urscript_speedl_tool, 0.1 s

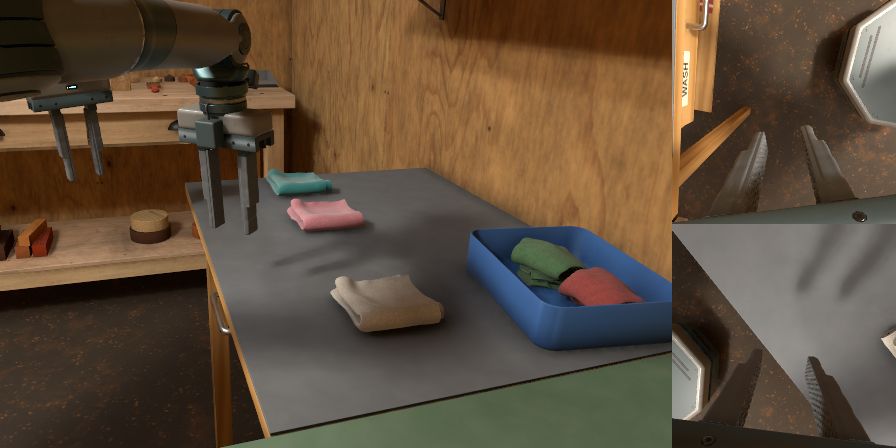R -142 301 796, 4 100 4, 90 -1 -44, 48. L -443 290 1005, 6 100 4, -79 7 -61, 38. Base. Camera 1203, 1 35 94, 100 -3 0

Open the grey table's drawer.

speedl(in_tool([-0.032, 0.137, 0.014, -0.15, 0.04, -0.60]), a=5) # right
rq_move(154) # right
speedl(in_tool([0.000, 0.000, 0.000, 0.00, 0.00, 0.00]), a=5) # left
rq_move(180) # left
set_base([0.000, 0.000, 0.00])
